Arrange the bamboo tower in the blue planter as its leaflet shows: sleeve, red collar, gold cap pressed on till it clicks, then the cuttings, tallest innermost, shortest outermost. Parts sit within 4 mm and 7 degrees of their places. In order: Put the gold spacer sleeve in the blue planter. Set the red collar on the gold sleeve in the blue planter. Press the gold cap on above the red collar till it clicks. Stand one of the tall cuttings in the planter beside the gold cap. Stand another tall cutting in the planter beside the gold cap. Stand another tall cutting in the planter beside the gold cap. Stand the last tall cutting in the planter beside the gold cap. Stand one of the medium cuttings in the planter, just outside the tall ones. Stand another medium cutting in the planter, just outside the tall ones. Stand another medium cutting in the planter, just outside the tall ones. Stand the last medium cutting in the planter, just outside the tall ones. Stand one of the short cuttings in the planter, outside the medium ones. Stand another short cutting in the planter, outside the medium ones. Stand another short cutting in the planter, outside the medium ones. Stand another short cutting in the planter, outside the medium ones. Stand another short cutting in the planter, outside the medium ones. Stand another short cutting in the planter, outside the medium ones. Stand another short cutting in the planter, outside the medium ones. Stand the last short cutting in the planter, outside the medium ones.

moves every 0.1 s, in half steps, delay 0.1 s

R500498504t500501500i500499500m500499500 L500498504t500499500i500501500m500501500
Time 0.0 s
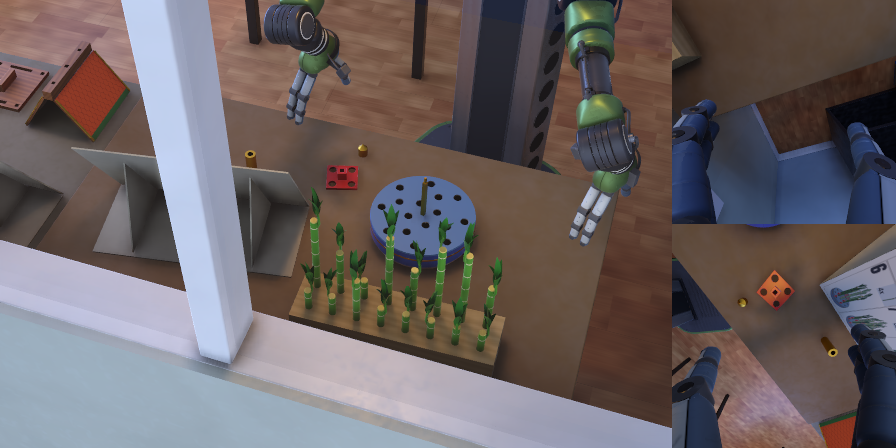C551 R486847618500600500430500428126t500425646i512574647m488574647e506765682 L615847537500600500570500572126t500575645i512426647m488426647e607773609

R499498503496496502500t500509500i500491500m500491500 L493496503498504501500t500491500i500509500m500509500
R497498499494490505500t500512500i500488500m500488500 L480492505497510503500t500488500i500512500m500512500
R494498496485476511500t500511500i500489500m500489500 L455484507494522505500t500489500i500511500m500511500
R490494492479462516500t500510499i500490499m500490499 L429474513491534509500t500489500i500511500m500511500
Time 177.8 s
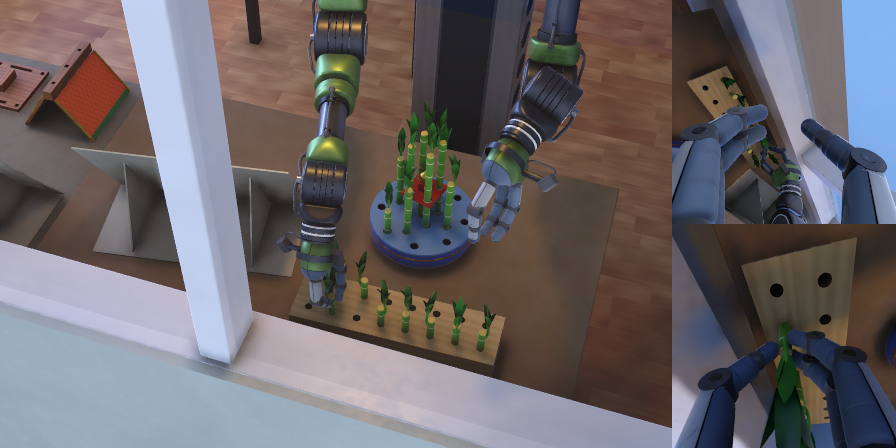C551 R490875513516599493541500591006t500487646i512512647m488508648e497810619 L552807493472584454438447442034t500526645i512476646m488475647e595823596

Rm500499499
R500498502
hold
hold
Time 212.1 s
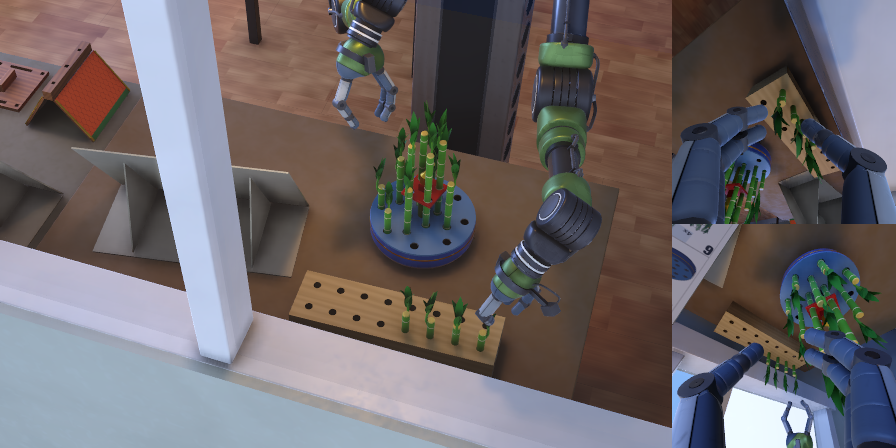C551 R507825579512593466590505544041t500471646i512528647m488528647e505832671 L562848484490599514419500442034t500526645i512476646m488475647e595807571

R426450373469528492500
R428454371469526494500
R426456371470524496500
R426460375472522498500
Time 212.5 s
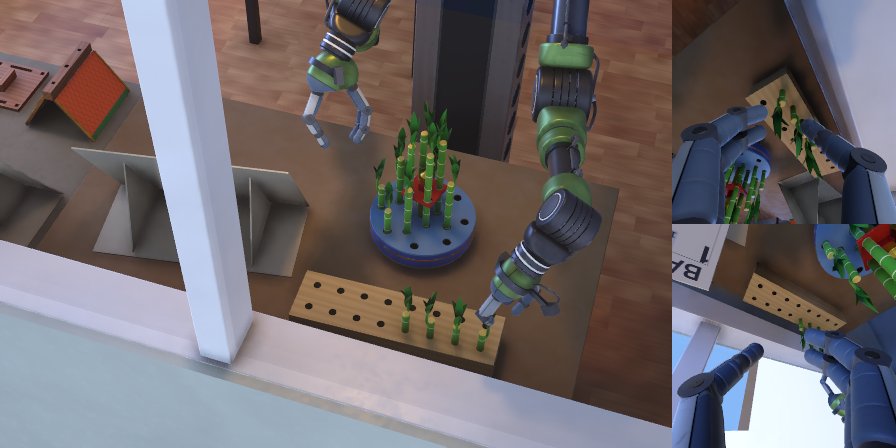C551 R494817556509586449596507528041t500471646i512528647m488528647e504829655 L562848484490599514419500442034t500526645i512476646m488475647e595807571

R432464389474520498500
R441472406478516500500
R455480431484512501500
R468486454488508501500
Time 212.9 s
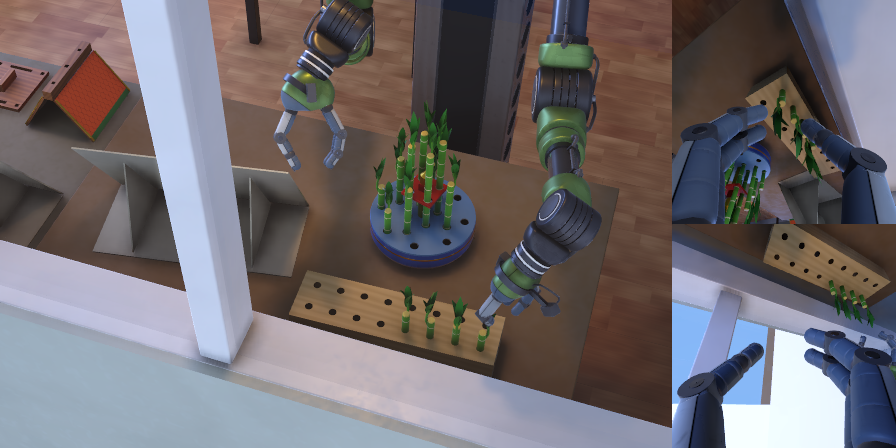C551 R483811537504578438598508516041t500471646i512528647m488528647e502825642 L562848483490599514419500442034t500526645i512476646m488475647e595807571

hold
R493496492
hold
hold
hold
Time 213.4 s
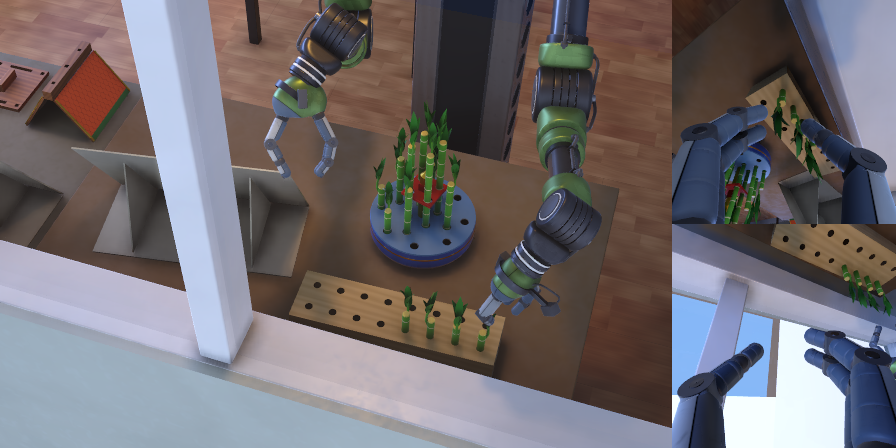C551 R480810532502576434599509513041t500471646i512528647m488528647e501823639 L562848484490599514419500442034t500526645i512476646m488475647e595807571

L500524502
L500550504500498500500
L497576508
L493582513t500498500i500502500m500503500
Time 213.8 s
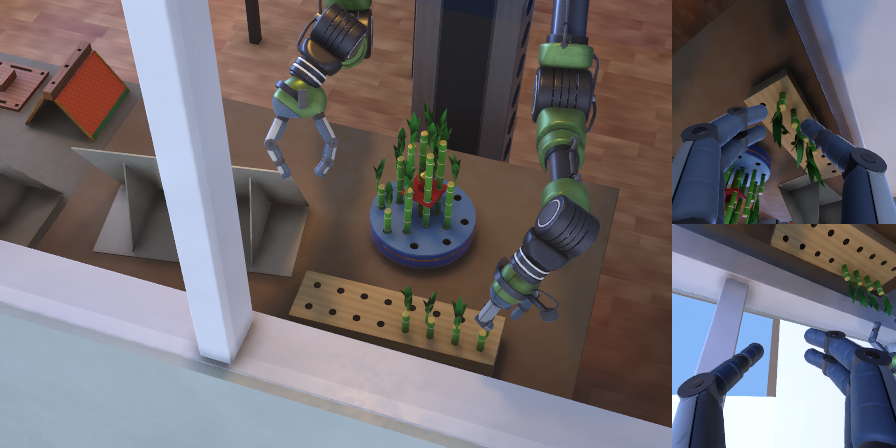C551 R480810532502575434599509513041t500471646i512528647m488528647e501823639 L562853484490599514419500441034t500526645i512476646m488475647e595807572

L487582519500500500500i500501500m500501500
L484576525t500497500i500502500m500503500
L480566530t500495500i500504500m500505500
L480554528t500495500
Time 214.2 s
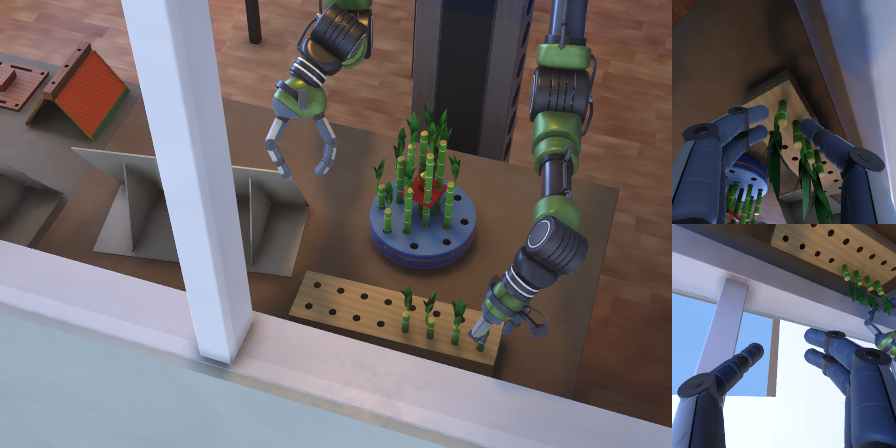C551 R480810532502576434599509513041t500471646i512528647m488528647e501823639 L560868486490598514419500441030t500524645i512477646m488477646e594809574

L484540523t500495500i500504500m500505500
L489526519t500496500i500504500m500504500
L495514510t500499500i500501500m500501500
Lt500498500i500501500m500501500
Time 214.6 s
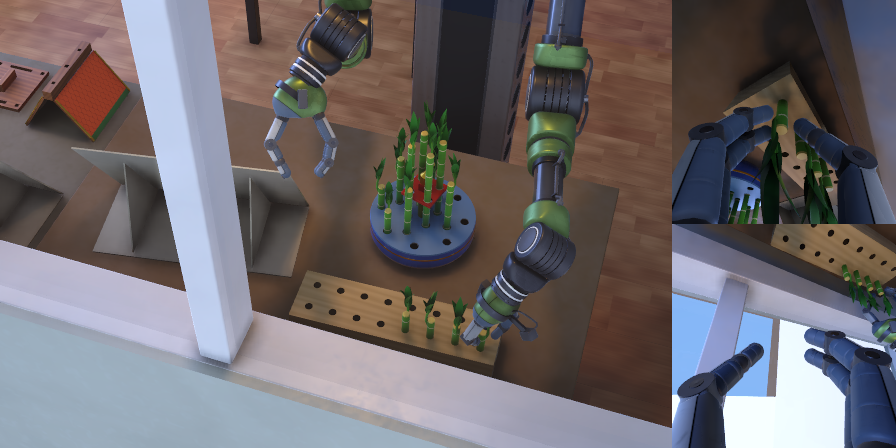C551 R480810532502575434599509513041t500471646i512528647m488528647e501823639 L558875490490599514419500441019t500518645i512482646m488482647e593812577

L498500504t500499500i500502500m500501500
Lt500498500i500501500
Lt500497500i500502500m500503500
Lt500495500i500504500m500505500
Lt500495500
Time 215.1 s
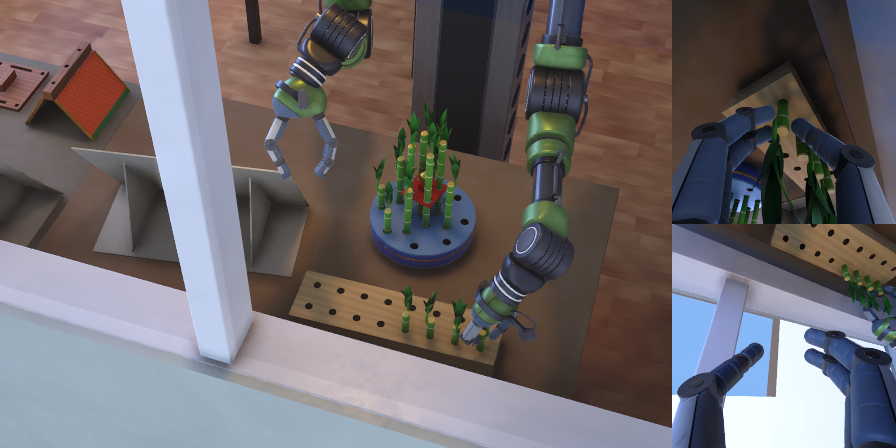C551 R480810532502575434599509513041t500471646i512528647m488528647e501823639 L557875490490599514419500441014t500515645i512483646m488484647e593812578

Lt500495500i500504500m500505500
Lt500501500i500499500m500505500
Lt500501500m500505500
L500498502t500497498i500502499m500501499
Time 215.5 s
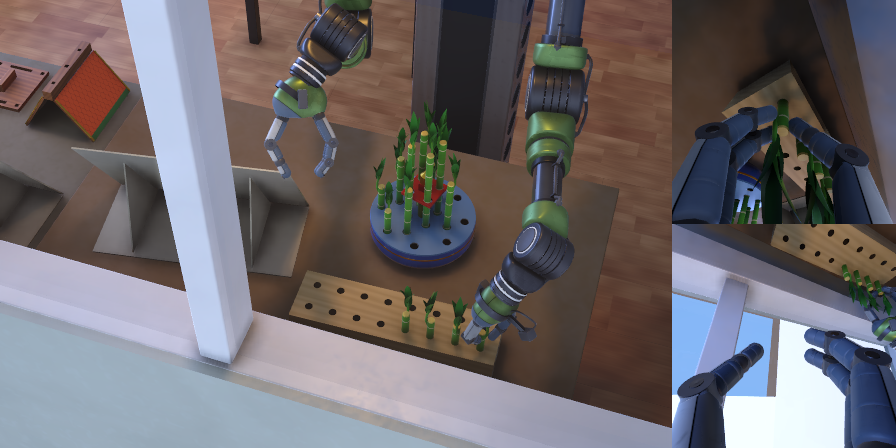C551 R480810532502575434599509513041t500471646i512528647m488528647e501823639 L557875490490599514419500441010t500513646i512484647m488489647e593812578

hold
Lt500495499
Lt500497500i500502500
hold
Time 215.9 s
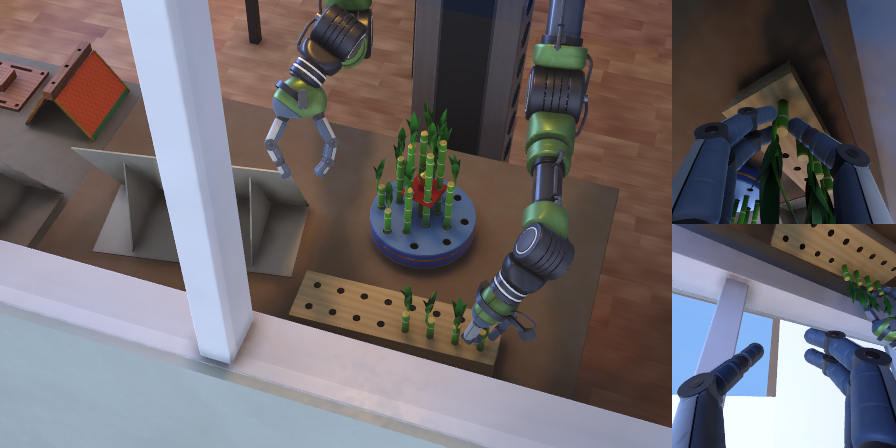C551 R480810532502576434599509513041t500471646i512528647m488528647e501823639 L558875490490599514419500441009t500512645i512485646m488488646e593812578

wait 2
L498494502
L498486502
L498468502
L500448504
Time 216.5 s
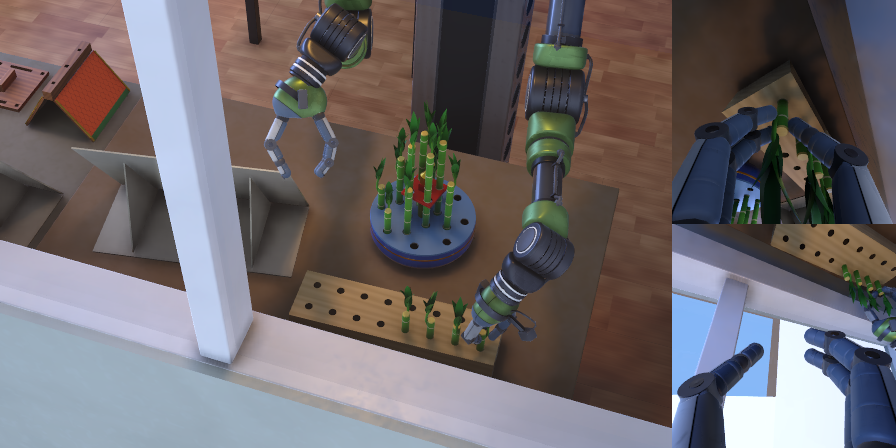C551 R480810532502575434599509513041t500471646i512528647m488528647e501823639 L557875490490599514419500441009t500512646i512484647m488488647e593812578

L500430504
L500420504
L498428502
L498442502
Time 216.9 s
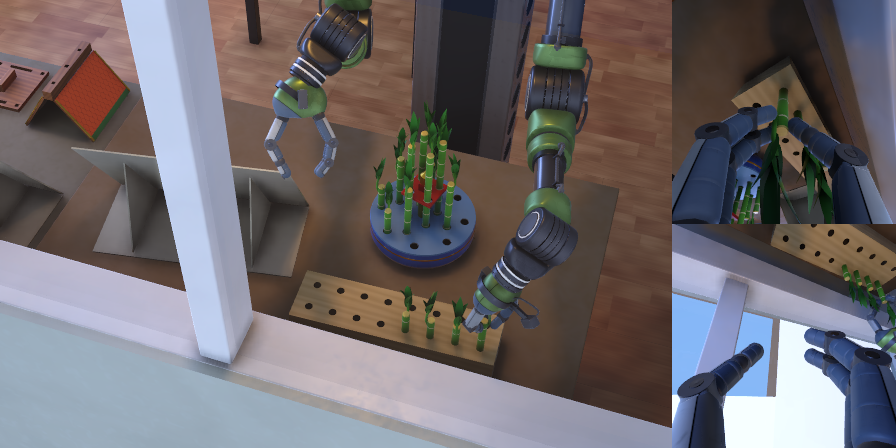C551 R480810532502575434599509513041t500471646i512528647m488528647e501823639 L557865490490599514419500441009t500512646i512484647m488488647e593813578

L498466502
L500482502
hold
hold
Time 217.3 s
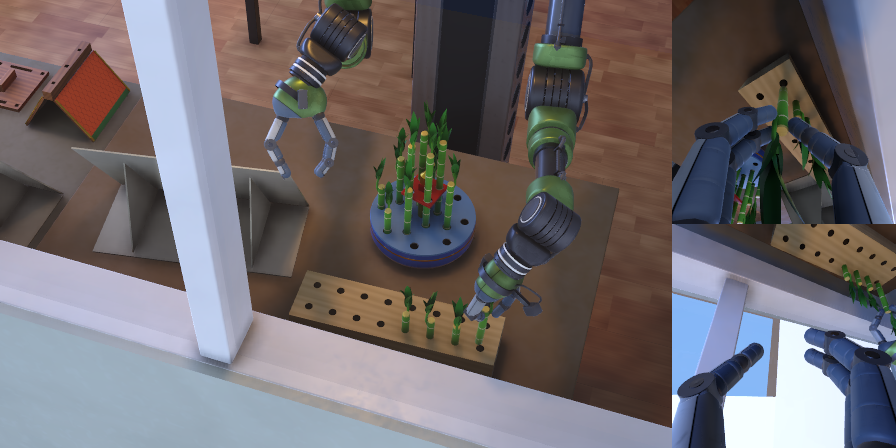C551 R480810532502575434599509513041t500471646i512528647m488528647e501823639 L557857490490599514419500441009t500512646i512484647m488488646e593812578

hold
L505494510500502500500
L509490517500506500500
L515484535500512500500
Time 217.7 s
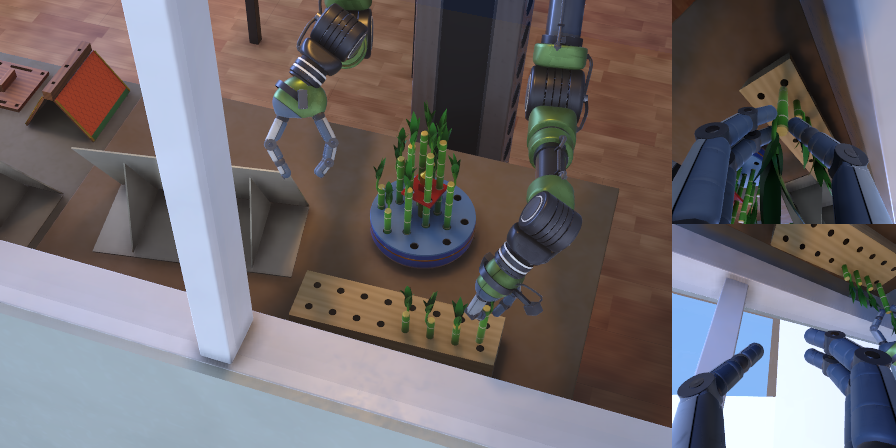C551 R480810532502575434599509513041t500471646i512528647m488528647e501823639 L558857491490599514419500442009t500512646i512484647m488488646e593812578

L512480553500518500500
L496482577498524498500
L471488596498528498500
L448498606496530498500
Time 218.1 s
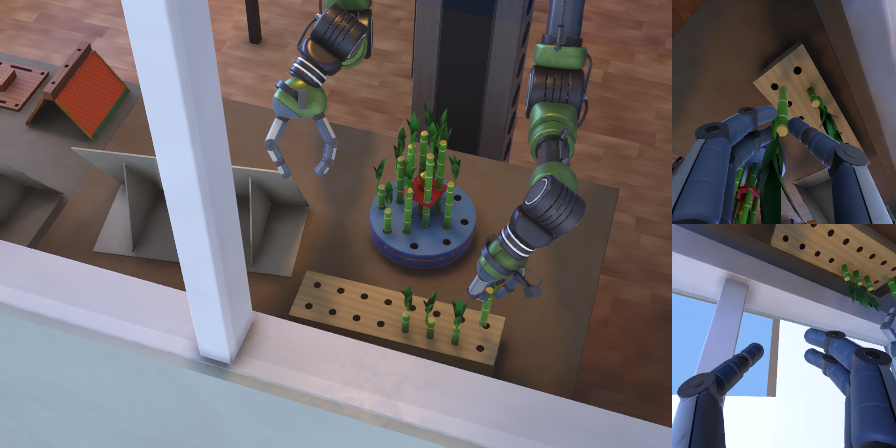C551 R480810532502576434599509513041t500471646i512528647m488528647e501823639 L559854500492599514413500451009t500512646i512484647m488488646e595816583

L432504609496530498500
L428510610498528498500
L428512612498526498500
L434514613500524498500
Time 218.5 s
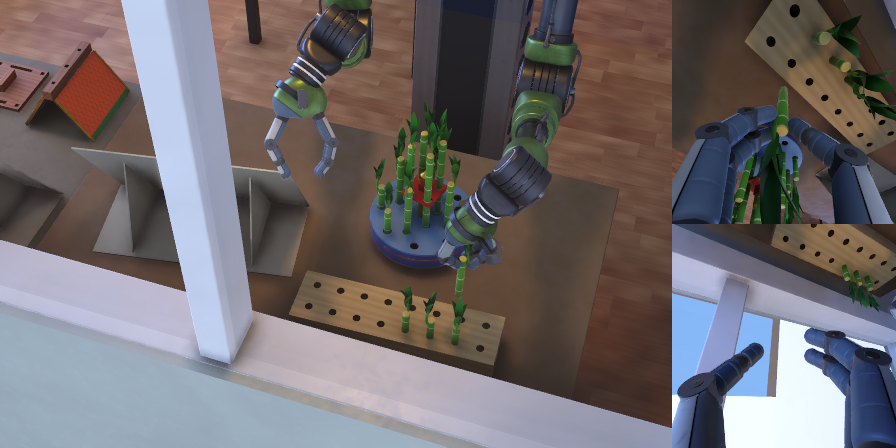C551 R480810532502575434599509513041t500471646i512528647m488528647e501823639 L548855518496599513406500467009t500512646i512484647m488488646e592823595

L438514615500524500500
L444512614500522500500
L448512610500520502500
L455512598502518502500
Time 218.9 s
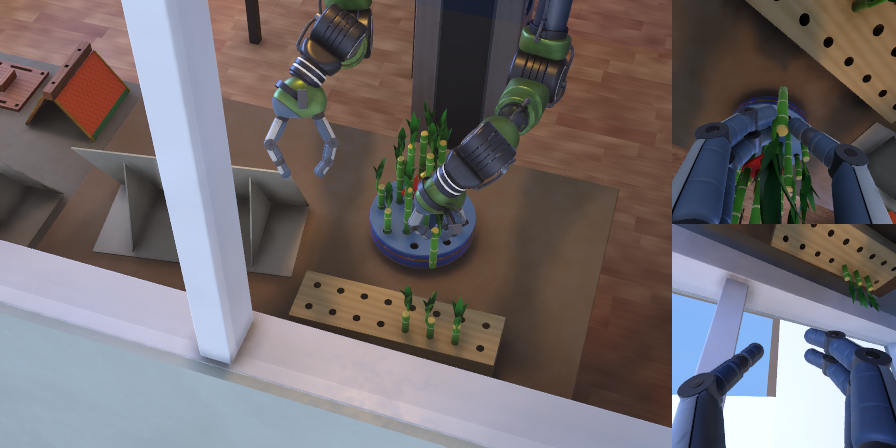C551 R480810532502575434599509513041t500471646i512528647m488528647e501823639 L537857538498599512402501480009t500512646i512484647m488488646e592827607

L464510581502516502500
L476508558
L487506539500506500500
L494504521
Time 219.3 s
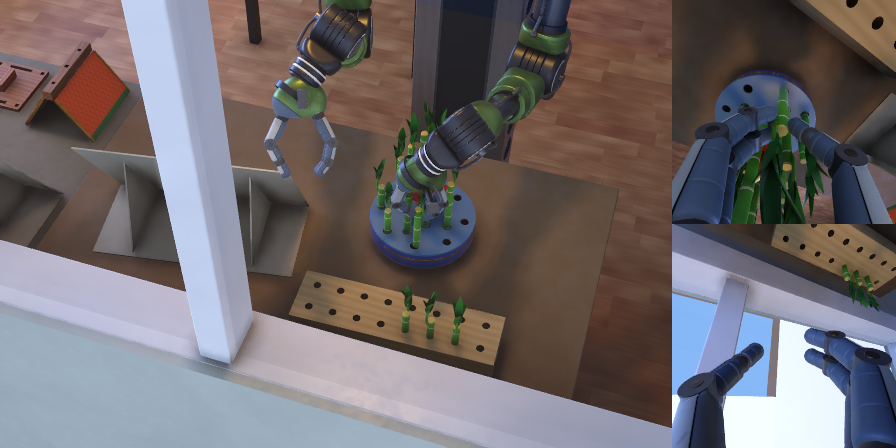C551 R480810532502575434599509513041t500471646i512528647m488528647e501823639 L531859551499599513401500489009t500512646i512484647m488488646e593830616

hold
hold
L500498502
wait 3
L502504502
L502510502500502500500
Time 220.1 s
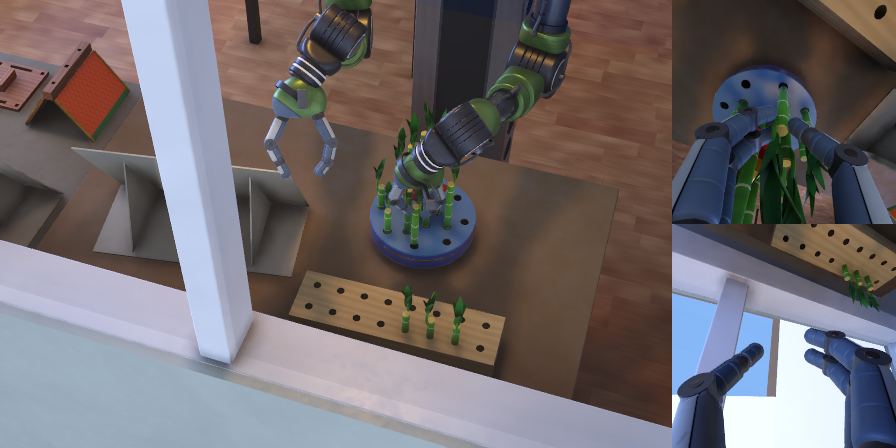C551 R480810532502575434599509513041t500471646i512528647m488528647e501823639 L531860552499599513401500489009t500512646i512484647m488488646e593830617

L502520502
L500526502
L500540502
L500550502
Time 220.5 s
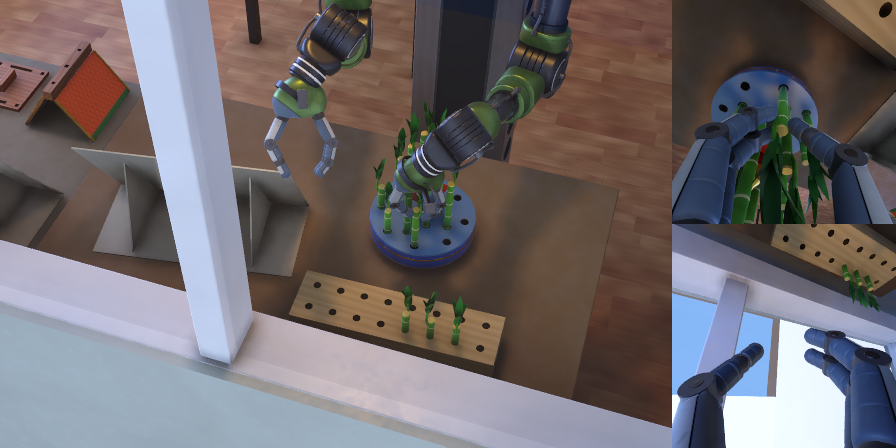C551 R480810532502575434599509513041t500471646i512528647m488528647e501823639 L531863552499599513400500490009t500512646i512484647m488488646e593830618

L500552502498500498500
L500546502
L500534502
L500522502
